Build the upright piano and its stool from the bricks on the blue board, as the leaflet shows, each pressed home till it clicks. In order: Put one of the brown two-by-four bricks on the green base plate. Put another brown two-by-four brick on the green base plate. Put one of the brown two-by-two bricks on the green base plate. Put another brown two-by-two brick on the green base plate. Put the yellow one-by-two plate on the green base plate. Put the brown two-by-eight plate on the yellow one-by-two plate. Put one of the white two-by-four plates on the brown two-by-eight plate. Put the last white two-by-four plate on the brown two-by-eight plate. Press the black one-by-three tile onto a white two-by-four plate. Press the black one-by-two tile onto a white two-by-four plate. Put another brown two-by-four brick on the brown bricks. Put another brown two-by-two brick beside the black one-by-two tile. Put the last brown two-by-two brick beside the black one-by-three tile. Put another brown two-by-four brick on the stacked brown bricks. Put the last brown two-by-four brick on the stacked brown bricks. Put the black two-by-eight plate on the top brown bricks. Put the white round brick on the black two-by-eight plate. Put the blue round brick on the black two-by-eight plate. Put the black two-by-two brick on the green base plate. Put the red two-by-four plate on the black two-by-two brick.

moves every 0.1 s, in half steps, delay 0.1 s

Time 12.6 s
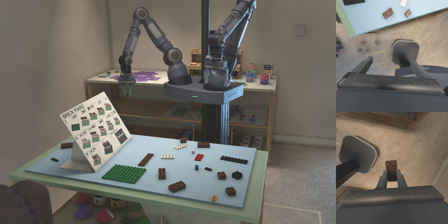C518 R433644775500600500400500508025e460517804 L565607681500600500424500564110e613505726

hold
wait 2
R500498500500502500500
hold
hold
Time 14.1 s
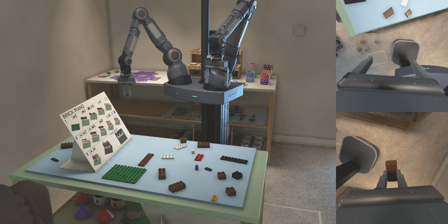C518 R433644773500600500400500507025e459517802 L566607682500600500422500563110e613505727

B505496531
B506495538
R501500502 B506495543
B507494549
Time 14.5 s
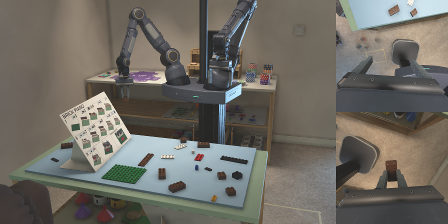C518 R431644761500600500400500498025e454517792 L572607682500600500417500556110e615505731

B509493553
B510492558
B510492563
B510492568
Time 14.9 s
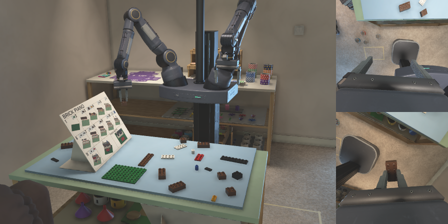C518 R431644743500600500401500484025e449517774 L581607684500600500410500544110e617505740

B511492571
B512491577
L502500500 B513490579
B513490578
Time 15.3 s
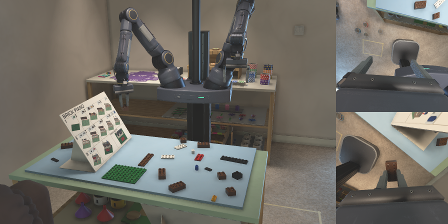C518 R436644711500600500408500461025e446517749 L596607691500600500402500521110e617505752

B513490582
B513490584
B513490585
B514490585
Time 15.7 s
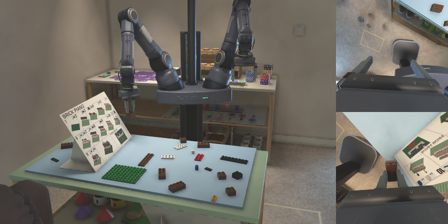C518 R448644682500600500420500440025e449517720 L609607700500600500400500496110e614505765

B514490586
B514490584
B513490585
B513490581
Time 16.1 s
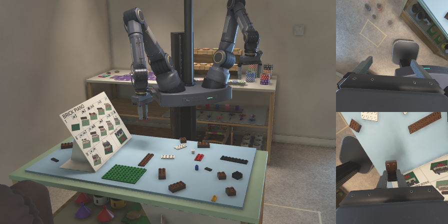C518 R466644658500600500436500424025e460517692 L618607712500600500403500474110e608505778

B513490580
B513491579
B511492573
B511492570
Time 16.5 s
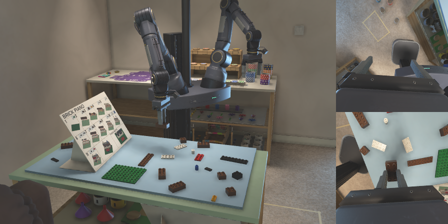C518 R494644634500600500459500409025e476517669 L626607728500600500414500449110e600505788

B510492566
B510492561
B509492558
B508493553
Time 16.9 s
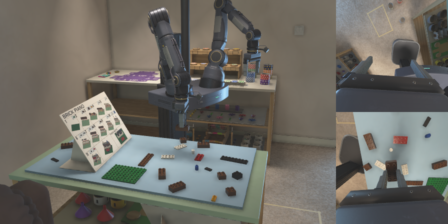C518 R519644623500600500478500402025e494517653 L629607742500600500426500432110e591505795

B507494548
R500498502 B507495541
B506496536
B505496530
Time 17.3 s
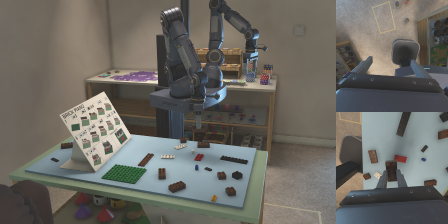C518 R537644618500600500493500400025e508517644 L629607751500600500437500422110e583505798

B503497524
B502498518
B502499511
hold
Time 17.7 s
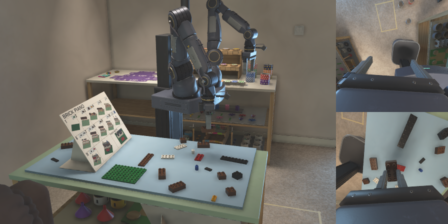C518 R547644617500600500500500400025e516517640 L628607756500600500443500418110e579505800

hold
hold
hold
R476502488500502500500
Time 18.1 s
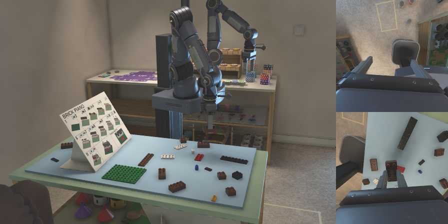C518 R549644616500600500501500400025e517517640 L628607757500600500444500417110e579505800

R449508473500506500500
R420512456500508500500
R397514442500510500500
R386516435500512500500
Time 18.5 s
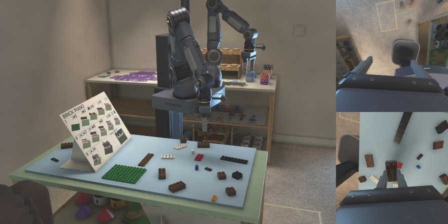C518 R539646611500600500497500400025e513519639 L628607757500600500444500417110e579505800

R388518437498512500500
R386518437498512501500
R388516437500512502500
R388516435500512500500
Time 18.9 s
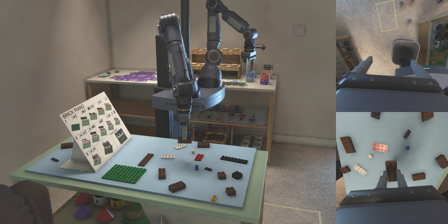C518 R514650596500600500488500401025e503524635 L628607757500600500444500417110e579505800

R388518435498512500500
R386518437498512501500
R386518437500512502500
R390518438500512500500
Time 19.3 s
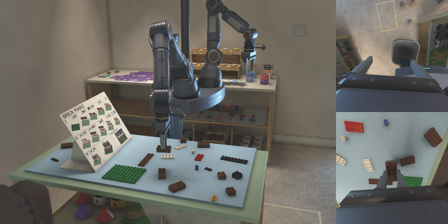C518 R490654582500600500479500402025e492533630 L628607757500600500444500417110e579505800

R390518436498512500500
R390522436498512501500
R394530439498512501500
R414540450498510501500
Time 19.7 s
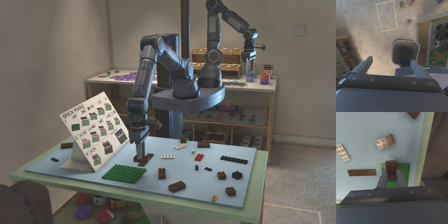C518 R466659568501600500471501404025e483548624 L628607757500600500444500417110e579505800

R433548463500508502500
R464544479
R485536492498502500500
R498518500
